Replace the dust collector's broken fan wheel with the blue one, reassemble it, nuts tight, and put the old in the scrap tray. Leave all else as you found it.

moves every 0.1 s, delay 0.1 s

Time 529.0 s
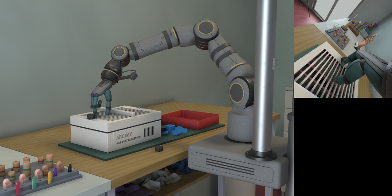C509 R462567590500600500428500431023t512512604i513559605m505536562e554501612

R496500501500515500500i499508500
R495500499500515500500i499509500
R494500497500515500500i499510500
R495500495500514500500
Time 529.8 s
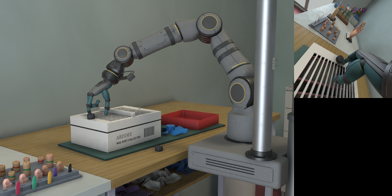C509 R459567589500600500410500456028t512512604i511568605m505536562e556496605

R497500491500514500500i502504500
R498500491500514500500i502500501
R498499492500514500500i501498501
R498499492500514500500i501496501
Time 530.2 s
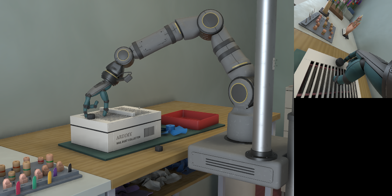C509 R458567587500600500405500470031t512511604i513574605m505536562e556493600

R499499492500514500500i501495500
R500499494i500495500
R501499496500506500500i500495500
Ri500495500
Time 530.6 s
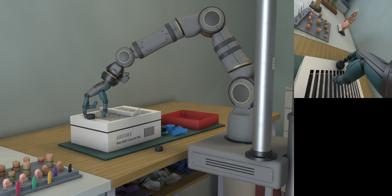C509 R458567584500600500402500483029t512511604i513570606m505536562e556491594

Ri500494499
hold
Ri501494499
R501499500500501500500i501493500
R501499498500504500500
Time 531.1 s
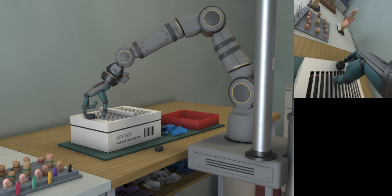C509 R457567584500600500401500484029t512511604i513569605m505536562e556491593

R502499495500508500500i501492500
R503499493500511500500
R504499492500512500500i501492499
R505499491500513500500
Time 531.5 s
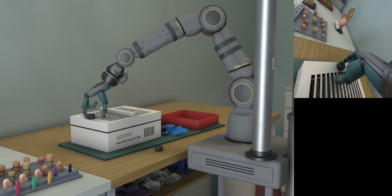C509 R457567583500600500400500492028t512511604i513569605m505536562e556490590

R505499492500513500500i501491499
R506499493500514500500
R506499494500514500500i501490499
R506499494500514500500
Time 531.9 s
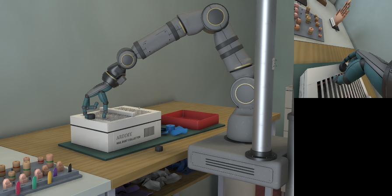C509 R458567580500600500400500506029t512511604i513569605m505536562e557488585

R507500495500514500500i500489499
R507499496500514500500
R507499497500514500500
R507499498500514500500
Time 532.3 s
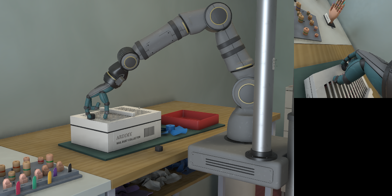C509 R460567578500600500402500520025t512511604i514562605m505536562e558487581

R507500499500514500500i498498500
R506500499500514500500i498502501
R506500500500514500500i498504501
R506500502500514500500i499505501
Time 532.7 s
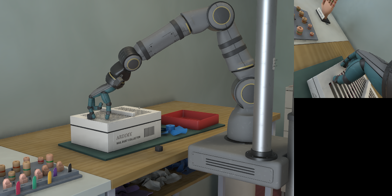C509 R462567577500600500406500533023t512512604i513559605m505536562e559487578

R505500503500514500500i499506500
R504500504500514500500i499506500
R502500505500514500500i499507500
R500500506500514499500i499508500
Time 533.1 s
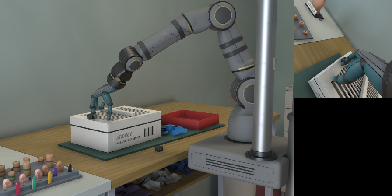C509 R463567577499600500412500547025t512512604i513562605m505536562e559487576

R499500507500514499500i499508500
R497500507500514499500i499510500
R496500507500514500500i499511500
R494501507500514500500i499512500
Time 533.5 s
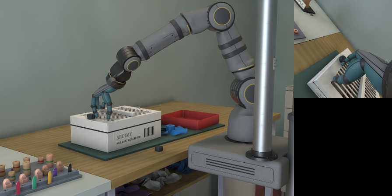C509 R464566578500600500419500559024t512512604i513561605m505536562e558487574

R492501506500514500500i499514500
R490501504500514500500i499515500
R489501502500514500500i500515500
R489501500500513500500i501511500
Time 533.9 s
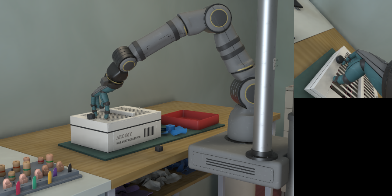C509 R462566580500600500429500571028t512512604i511569605m505536562e555489573

R491501499500513500500i502505500
R492500499500513500500i502500500
R492500500500513500500i502497501
R492500499500513500500i501495501
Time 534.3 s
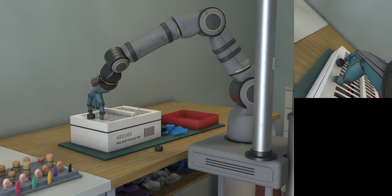C509 R459567580500600500440500580032t512511604i513576605m505536562e550491572

R492499499499513500500i501493501
R495500499500510500500i500493500
Ri500492500
Ri500492500
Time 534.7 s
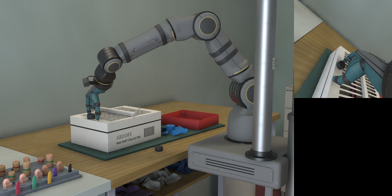C509 R457567579500600500450500587030t512511604i513572606m505536562e546494570

R500499500i500492500
Ri500492499
Ri501491499
Ri501491499
Ri501491499
R500499498i501490499
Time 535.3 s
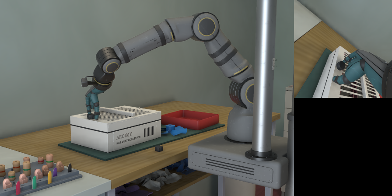C509 R456567580500600501452499588029t512512604i513569605m505536562e545495570

R498499498
R497499497i501490499
R496499496i501489499
R496499494
R497499493i501489500
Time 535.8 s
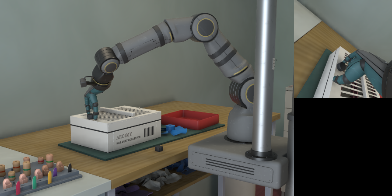C509 R455567580500600501452499588028t512512604i512568605m505536562e544496570

R498499493
R499499493i501488499
R500499492
R501500492
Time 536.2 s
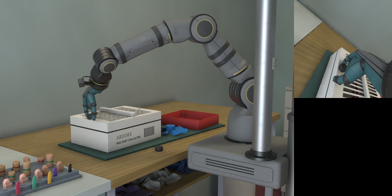C509 R454567578500600501452499588028t512512604i513568606m505536562e544497569

R502500492i501488499
R503499493
R505499494
R505499496i499496499
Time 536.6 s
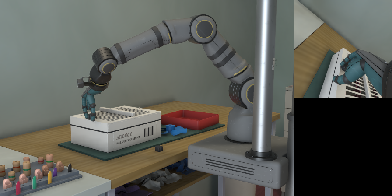C509 R454567575500600501451499587023t512512604i514559605m505536562e543497568

R505499496i498501500
R505500496i498504500
R505500497i498506500
R506500498i499507500
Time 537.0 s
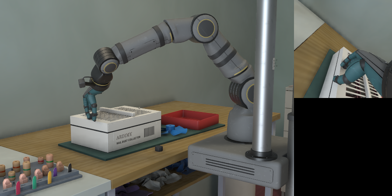C509 R455566574500600501451499587023t512512605i513558605m505536562e544496568

R507500499i499507500
R508499500i499507501
R509499501i498506501
R509499503i498506501
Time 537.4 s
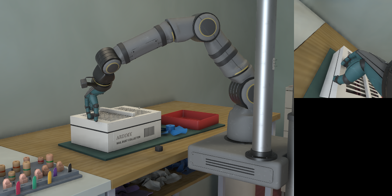C509 R457566572500600501451499587026t512512604i513563605m505536562e545495568

R509500505i498506500
R508500506
R507500508i498507499
R506500509
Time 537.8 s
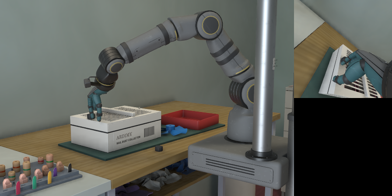C509 R459566573500600501451499587026t512512604i513564605m505536562e547494568

R504500510i498508500
R503501510i498509500
R501501511i499510500
R500501511
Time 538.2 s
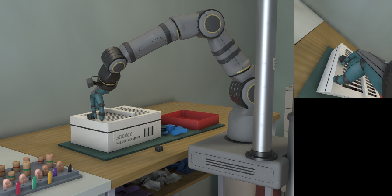C509 R461566574500600501451499587026t512512604i512563605m505536562e548493569

R498501511i500511500
R496501511i500512500
R495501511i500513500
R493501510i501514500
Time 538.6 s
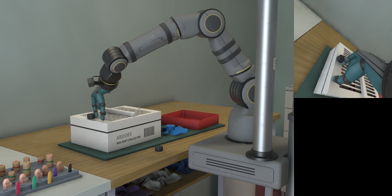C509 R462566576500600501452499588025t512512604i512563605m505536562e549493569

R492501508499499500500i501513500
R493500505i502508500
R494499504i502501501
R495499503i502497501
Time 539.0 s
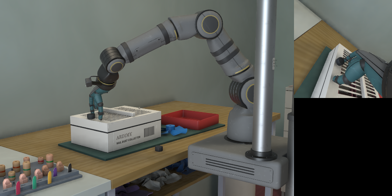C509 R459567579500600500452500588033t512511604i512577605m505536562e548493570

R495499503i501495501
R495499502i501493500
R495499501i501493500
R495500501i500492500
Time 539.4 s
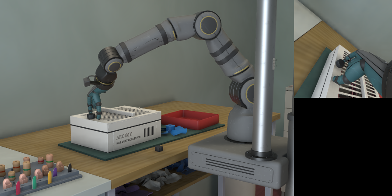C509 R458566579500600500451500587031t512511604i513573606m505536562e547494570

R496500500i500492500
Ri500492500
Ri501492500
Ri502492499
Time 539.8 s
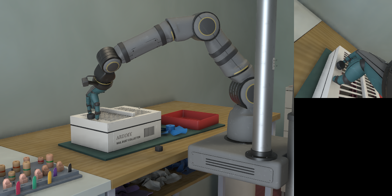C509 R457566580500600500452500587029t512512604i512570606m505536562e546495570

Ri502492499
Ri502491499
hold
R500499498i501491500
R499499497i501490500
R498499497
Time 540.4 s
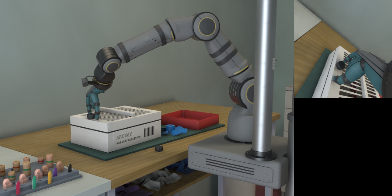C509 R457567580500600500452500588028t512512604i512569605m505536562e546495570

R497499496i502490499
R496499495i502489499
R496499494
R496499493
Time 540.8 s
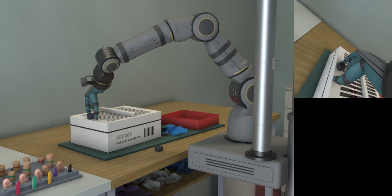C509 R456566580500600500452500588028t512512604i513568605m505536562e545495570

R498499493i501489499
R499499493
R500499493i501488498
R501500492
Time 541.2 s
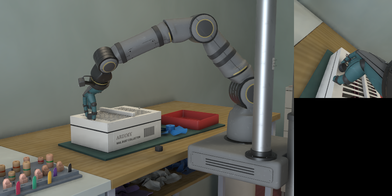C509 R454566578500600500451500587028t512512604i514568606m505536562e544496569

R502500493
R503499493
R504499495i499494499
R505499496i498498500
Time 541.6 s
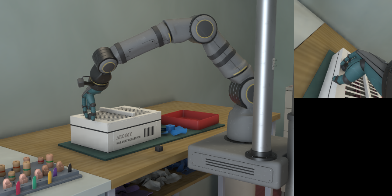C509 R454566576500600500451500587024t512512604i515560604m505536562e543497569

R505499496i498502501
R505500496i498504501
R506500497i498505501
R506500498i498506501
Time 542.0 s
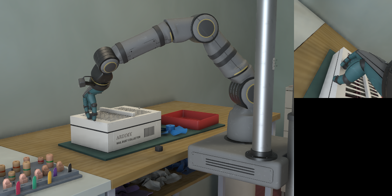C509 R455566574500600500451500587023t512512604i513559605m505536562e544496568

R507500499i498507501
R508500500i498507500
R509500501
R509500503i499506499
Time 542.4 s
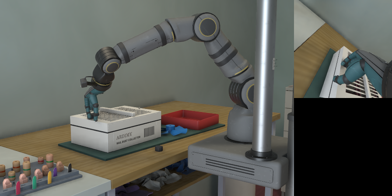C509 R457566572500600500451500587025t512512604i513563606m505536562e545495568

R509500505i499506500
R508500506i498507500
R507500508i498507500
R506500509i498508500
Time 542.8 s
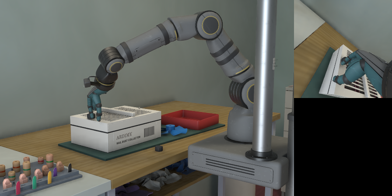C509 R459566572500600500451500587026t512512604i513564605m505536562e547494568

R504500510
R503500511i499509500
R501500511
R500500512i499510500
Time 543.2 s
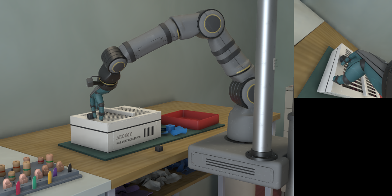C509 R461566574500600500451500587026t512512604i512564605m505536562e549493569

R498501512i500511500
R497501511i500512500
R495501510i501513500
R493501509i501513500
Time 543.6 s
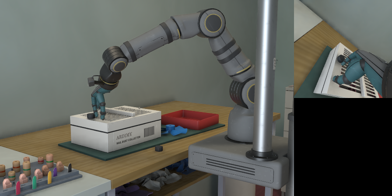C509 R462566576500600500451500587026t512512604i512563605m505536562e549492569

R493501507i502511500
R493500505i503506500
R494499504i503500500
R495499503i501497500
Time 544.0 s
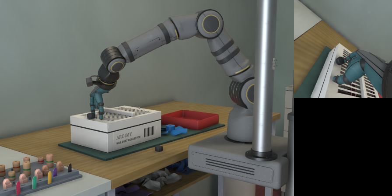C509 R460566579500600500452500587032t512512604i512577605m505536562e548493570

R495500502i501495500
R495500502i500494500
R494500501i500493500
R495499501i500492500
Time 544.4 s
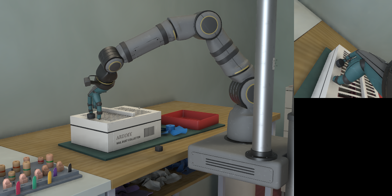C509 R458566579500600500451500587031t512511604i513574605m505536562e547494570

R496499500i501492500
Ri501492500
Ri501491500
Ri501491500
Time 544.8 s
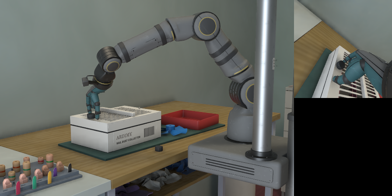C509 R457566580500600500451500587029t512511604i512571605m505536562e546495570

Ri501491500
Ri501491500
Ri502490500
R499500498
R498500497i502490499
R496500496i502490499
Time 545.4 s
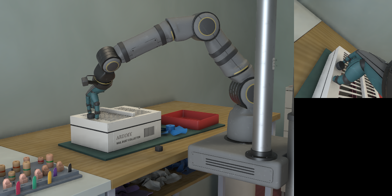C509 R456566580500600500452500588028t512512604i512569606m505536562e546495570

R496500495i501489499
R496499494i501489499
R497499493i501489499
R498499493
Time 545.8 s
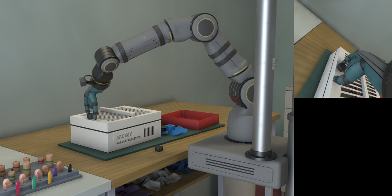C509 R455566579500600500451500587028t512512604i513568605m505536562e545496570

R499500492
R500500492i501488499
R501500493
R502499493i500489498
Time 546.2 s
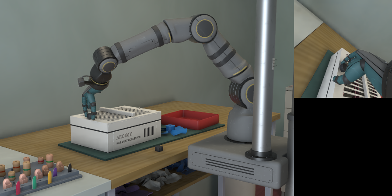C509 R454566577500600500451500587027t512512604i514567606m505536562e544496569

R504499494
R504499495
R505499496i499498500
R504500497i498502501
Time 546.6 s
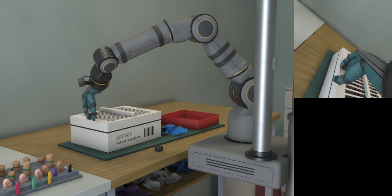C509 R454566575500600500451500587022t512512604i514557604m505536562e544496568

R505500497i498504501
R506500497i498505501
R507500498i499506500
R507499499i499507500
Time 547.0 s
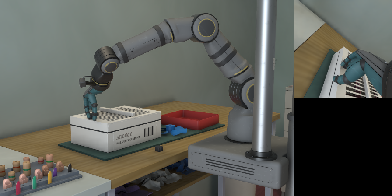C509 R456566573500600500451500587024t512512604i513560605m505536562e544496568

R508499500i499507500
R508499502i498506500
R509500503i498506500
R509500505i498506500
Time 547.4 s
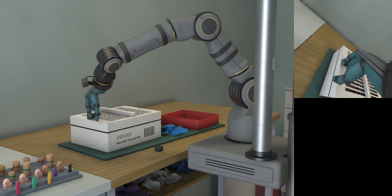C509 R458566572500600500451500587026t512512604i513564605m505536562e546495568

R508500506i498507500
R507500507
R506500509i498508500
R505500510
